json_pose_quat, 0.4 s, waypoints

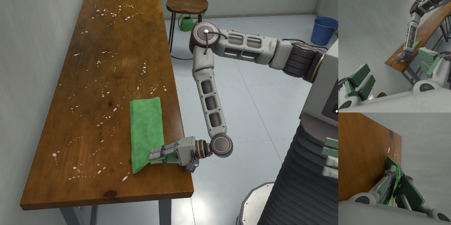R 593 -479 51, 60 -76 -26, -7 -37 93, 5. L 416 -31 243, 25 -97 -7, -91 -21 -36, 112. Camera 1063 -24 854, -57 -47 -68, -64 77 0
{"right": {"position": [0.593, -0.479, 0.051], "rotation": [0.541, 0.779, 0.150, 0.279], "gripper": 0.005}, "left": {"position": [0.416, -0.031, 0.243], "rotation": [0.309, 0.486, -0.548, 0.607], "gripper": 0.112}}

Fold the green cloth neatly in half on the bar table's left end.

{"right": {"position": [0.593, -0.464, 0.043], "rotation": [0.564, 0.759, 0.228, 0.233], "gripper": 0.007}, "left": {"rotation": [0.309, 0.485, -0.548, 0.607]}}
